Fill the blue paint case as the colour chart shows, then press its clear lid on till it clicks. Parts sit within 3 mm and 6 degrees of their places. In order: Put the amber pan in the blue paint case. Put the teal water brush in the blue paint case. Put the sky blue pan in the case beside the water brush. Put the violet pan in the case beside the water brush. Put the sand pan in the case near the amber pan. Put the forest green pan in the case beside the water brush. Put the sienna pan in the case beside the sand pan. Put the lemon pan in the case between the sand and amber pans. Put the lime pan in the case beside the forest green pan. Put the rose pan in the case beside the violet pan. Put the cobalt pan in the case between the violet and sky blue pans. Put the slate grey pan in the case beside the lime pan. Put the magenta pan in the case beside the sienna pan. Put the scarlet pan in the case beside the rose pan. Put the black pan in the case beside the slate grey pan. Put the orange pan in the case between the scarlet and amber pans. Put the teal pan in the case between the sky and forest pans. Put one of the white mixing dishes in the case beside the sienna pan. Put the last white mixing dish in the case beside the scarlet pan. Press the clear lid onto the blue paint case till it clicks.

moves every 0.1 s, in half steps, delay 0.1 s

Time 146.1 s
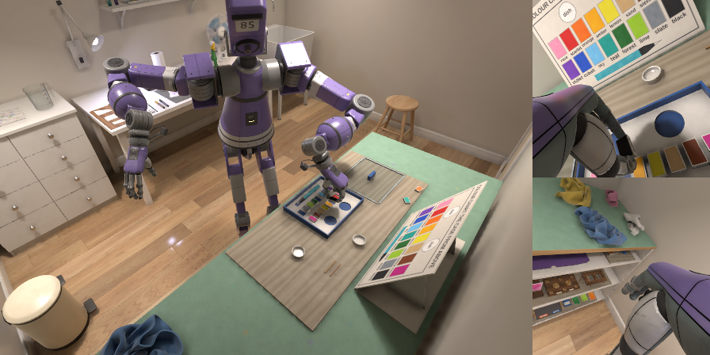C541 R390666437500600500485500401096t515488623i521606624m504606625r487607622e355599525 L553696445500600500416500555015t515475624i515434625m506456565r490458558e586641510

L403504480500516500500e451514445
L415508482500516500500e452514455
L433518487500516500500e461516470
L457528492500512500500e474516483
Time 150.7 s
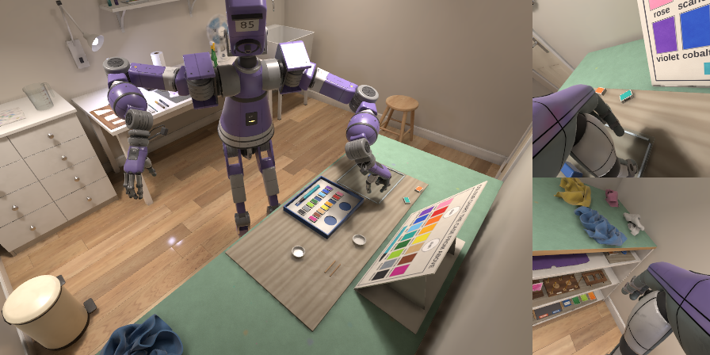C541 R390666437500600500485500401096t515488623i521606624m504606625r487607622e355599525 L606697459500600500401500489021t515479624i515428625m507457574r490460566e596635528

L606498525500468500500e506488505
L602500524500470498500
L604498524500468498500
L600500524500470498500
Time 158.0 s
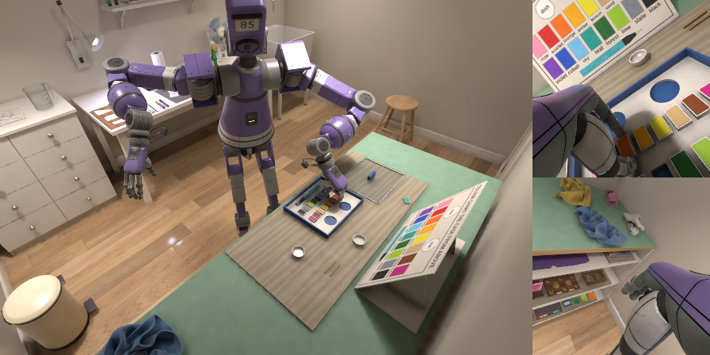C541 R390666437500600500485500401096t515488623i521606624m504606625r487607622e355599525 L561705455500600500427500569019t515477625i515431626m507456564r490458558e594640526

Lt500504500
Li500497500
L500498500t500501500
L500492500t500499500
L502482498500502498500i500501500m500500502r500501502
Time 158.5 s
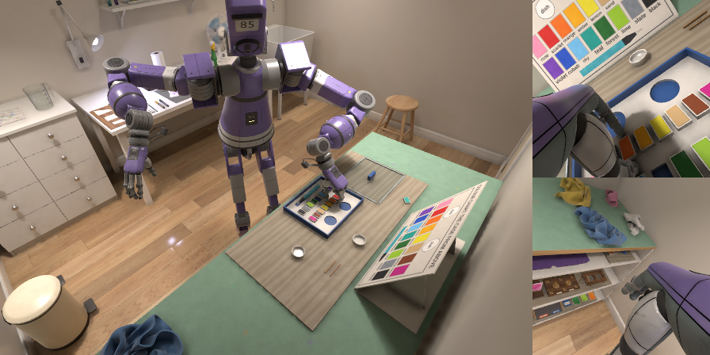C541 R390666437500600500485500401096t515488623i521606624m504606625r487607622e355599525 L561705455500600500427500569025t515481625i515426626m507456564r490458558e594640526

L512474499502508496500t500498500i500502500m500501505r500501505
L526470499505514494500m500501507r500502506
L550474499509524493500m499500506r500501505
L573480497509530489500m499500505r500501504
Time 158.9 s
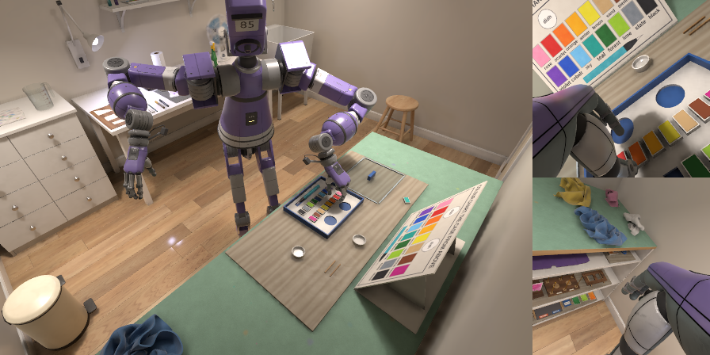C541 R390666437500600500485500401096t515488623i521606624m504606625r487607622e355599525 L565699455503600502433501574022t515479625i515428626m507457570r490459563e597635530

L591490499509532489500t500499500m500500502
L603498498509532487500m500500502
L611500499507530487500
L609500499505530486500e512468537
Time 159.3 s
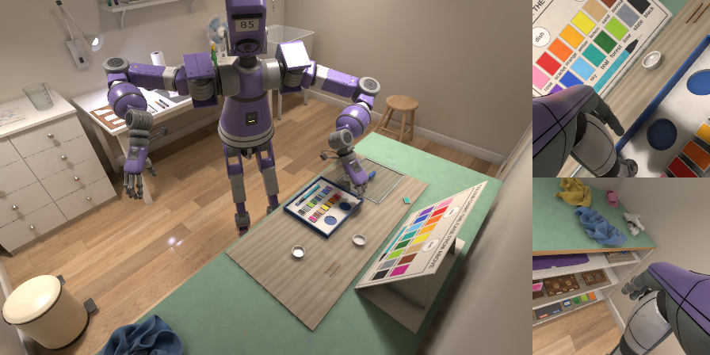C541 R390666437500600500485500401096t515488623i521606624m504606625r487607622e355599525 L583697455512599507450500587021t515479625i515428626m506457573r490460566e600629537

L611498499503532486500
L609500499504532484500
L608500501504532484500
L606500500504532484500
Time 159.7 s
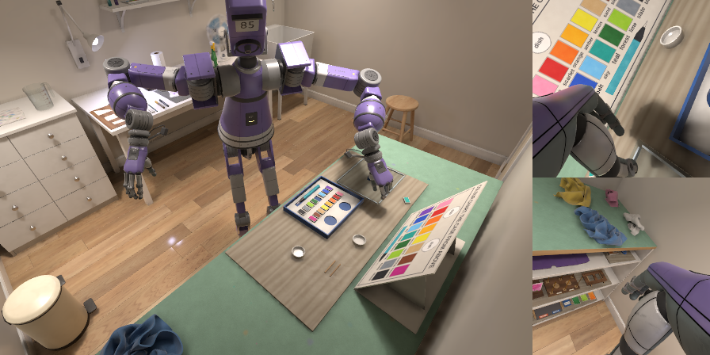C541 R390666437500600500485500401096t515488623i521606624m504606625r487607622e355599525 L608697454525597507472500596021t515478625i515428626m506457574r490460566e602624544

L599502500502532484500
L580508500502532484500
L560510502501526486500
L538512502499520490500
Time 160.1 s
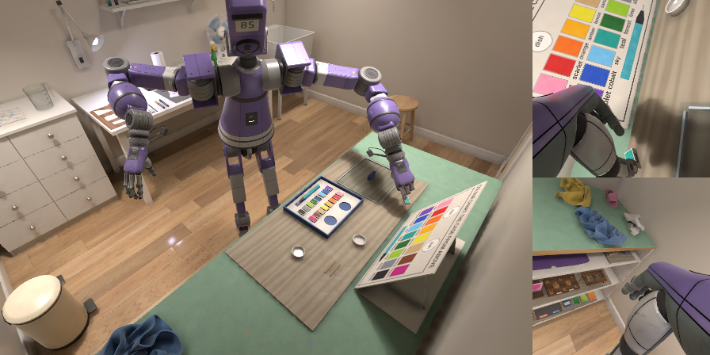C541 R390666437500600500485500401096t515488623i521606624m504606625r487607622e355599525 L629698454536593502496500600021t515478625i515428626m506457574r490460566e602623545

L518512500499510494500
L506512501
hold
hold
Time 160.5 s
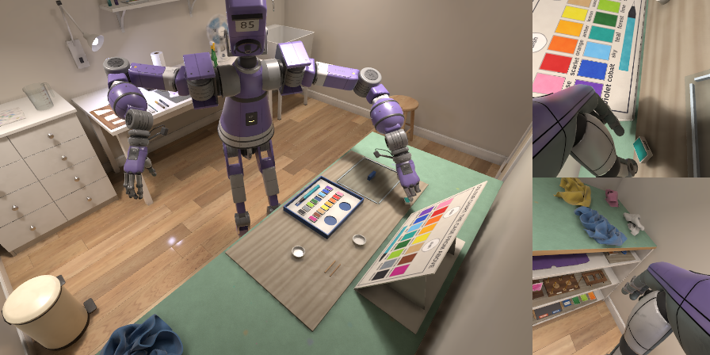C541 R390666437500600500485500401096t515488623i521606624m504606625r487607622e355599525 L634700454541591498504500600021t515478625i515428626m506457574r490460566e602624545

hold
L500516500500502500500
L500532500
L500532500
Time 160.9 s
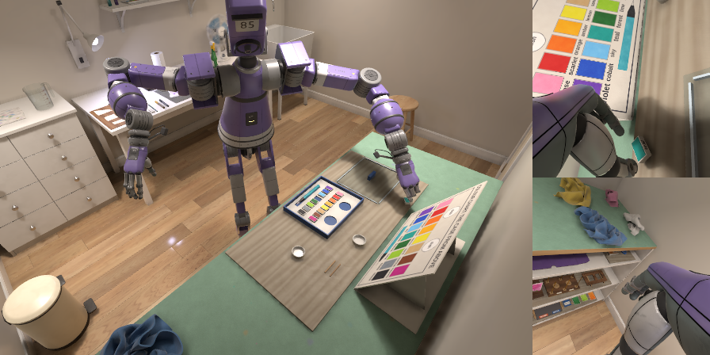C541 R390666437500600500485500401096t515488623i521606624m504606625r487607622e355599525 L634701454541591498505500600021t515478625i515428626m506457574r490460566e602624544

L500522500
L498512500
L498504500
hold
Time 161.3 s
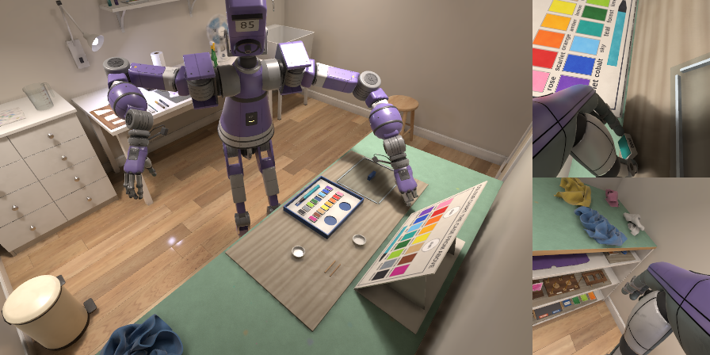C541 R390666437500600500485500401096t515488623i521606624m504606625r487607622e355599525 L634707454541591498505500600021t515478625i515428626m506457574r490460566e601627543

hold
Lt500494500i500506500
hold
Lt500494500i500506500
Lt500499500i500502500
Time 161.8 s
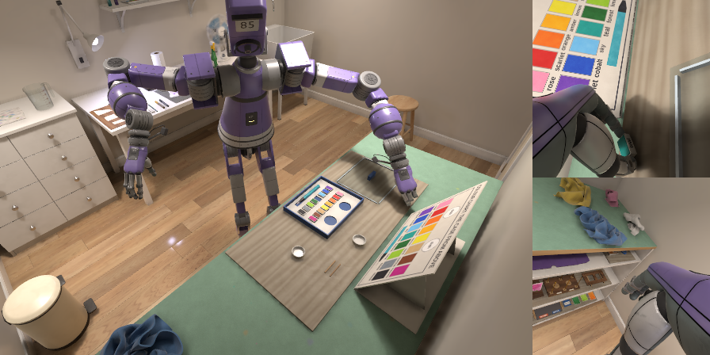C541 R390666437500600500485500401096t515488623i521606624m504606625r487607622e355599525 L634707454541591498505500600015t515474625i515432626m506457574r490460566e601627543

Lt500495498i500506498m500500499
Lt501492498i501509498m500500497r500500497
L502494500
L500480500t501491498m500500497r500500497
L494466499500498500500m500500497r500500497
L482456500500492500500m500500497r500500497
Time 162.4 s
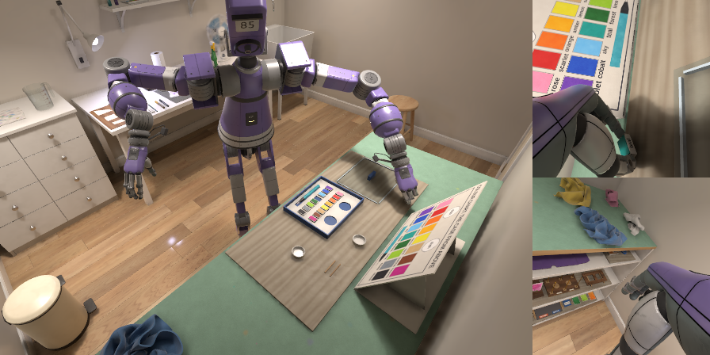C541 R390666437500600500485500401096t515488623i521606624m504606625r487607622e355599525 L634704454541591498505500600014t515474624i515433626m506456571r490460563e601626543

L464458502502484500500m500500497
L444468500502478500500i501508498m500500497r500499497e501486508
L423482502500476500500
L411490503500476500500m500499498
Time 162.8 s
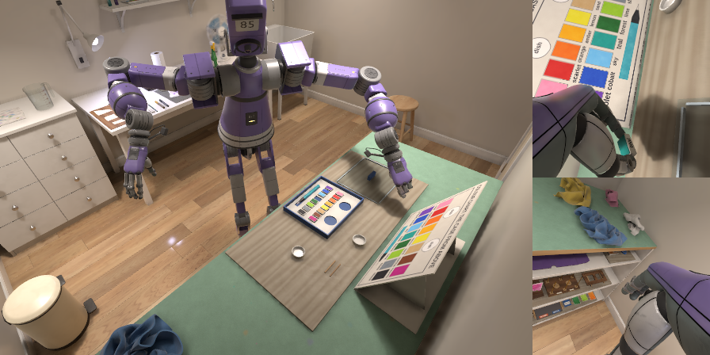C541 R390666438500600500485500401096t515488623i521606624m504606625r487607622e355599525 L624696455541591503492500600014t515473624i515433626m506456567r490459559e602623546

L401500504500474500500m500499498r500499499
L399500502500474500500
L399502502500476500500
L399500502500476500500e491522451
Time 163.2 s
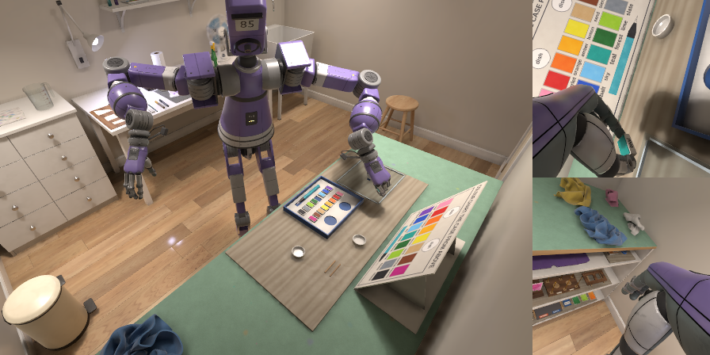C541 R390666438500600500485500401096t515488623i521606624m504606625r487607622e355599525 L603695456540591511474500597014t515473624i515433626m506455565r490458558e601626543

L399500504502474500500
L401500504502474500500
L401502504500476500500
L399502504502476500500
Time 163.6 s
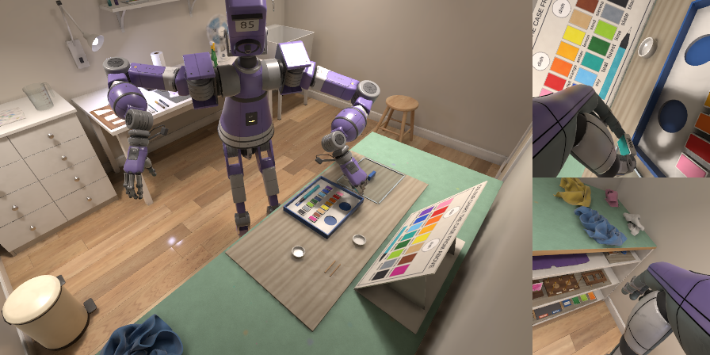C541 R390666437500600500485500401096t515488623i521606624m504606625r487607622e355599525 L581695457537591517456501590014t515473624i515433626m506455564r490458558e598632531

L399502504502476500500e456538419
L397500504502474500500e446536418
L407504503502474500500e441538426
L413510502502476500500e441526428
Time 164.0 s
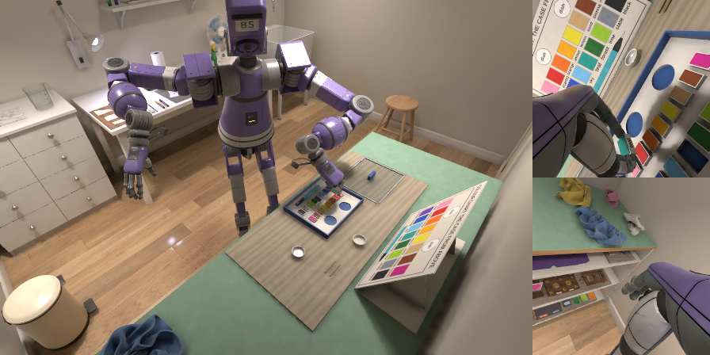C541 R390666437500600500485500401096t515488623i521606624m504606625r487607622e355599525 L559695458533591524440501580014t515473624i515433626m506455564r490458558e589640515

L433520503502478500500e452498433
L456526502500482500500e465488448
L478530500500488500500e477496470
L492528501e487500485
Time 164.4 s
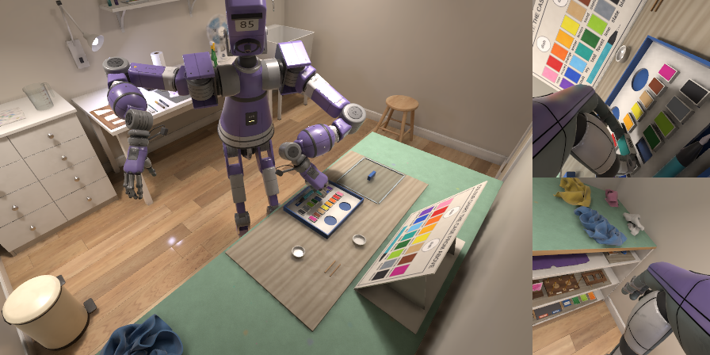C541 R390666437500600500485500401096t515488623i521606624m504606625r487607622e355599525 L547700458529591529429501570014t515473624i515433626m506455564r490458558e579642502

L498518500e497498494
hold
hold
hold
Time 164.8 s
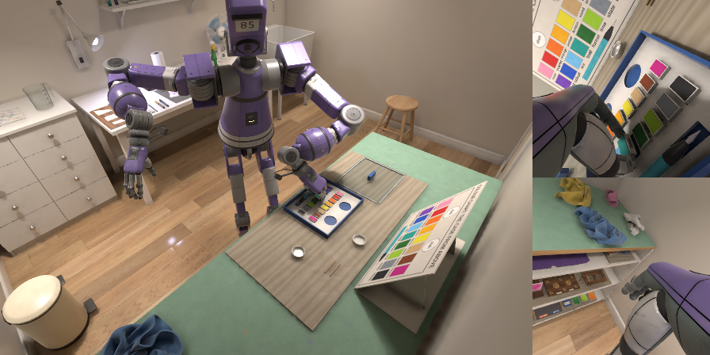C541 R390666437500600500485500401096t515488623i521606624m504606625r487607622e355599525 L546703458529591529428500569014t515473624i515433626m506455564r490458558e577642499

hold
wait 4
L502504500
L502508500
L500508500
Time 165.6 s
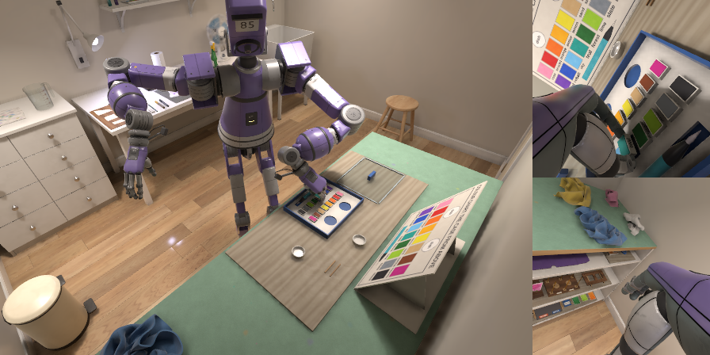C541 R390666437500600500485500401096t515488623i521606624m504606625r487607622e355599525 L546704458528591529428500569014t515473624i515433626m506455564r490458558e577642500

L500506500
hold
hold
Lt500494499i501506499
Lt500498500i500502500
